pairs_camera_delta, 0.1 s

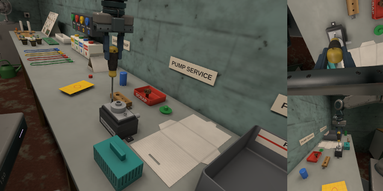R -98 -130 526, -10 88 46, 86 -15 48, 31. Base. Camera 400, 10 -88 -46

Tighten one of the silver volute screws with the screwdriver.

position x=-1 y=+3 z=+1 rotation rx=+1.1 ry=-9.5 rz=-5.0 grip=-9 | base forward=+0 left=+0 turn_left=+0.0
